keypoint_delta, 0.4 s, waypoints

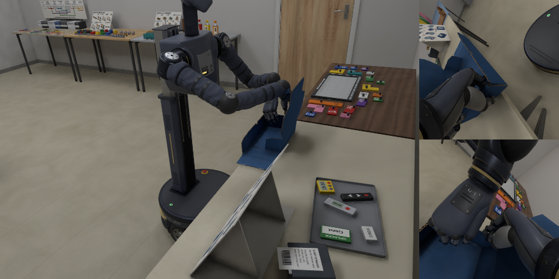R 361 710 1532, 9 99 5, 47 -9 88, 0, tips 13 43 123, 22 49 125, 4 50 126, -13 47 122, -28 87 109. L 292 763 1565, 30 95 2, 55 -19 81, 6, tips 15 -36 124, 21 -57 125, 4 -55 124, -12 -53 121, -27 -55 110. Base. Camera 1543, -3 48 88, 100 6 0

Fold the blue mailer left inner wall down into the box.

R501531499496501499496502499t503507499i498494498m500498499r500499500l500500500 L502501500496502495502500504t501493499i500505499m500501500r499500500l500500500 B500500500
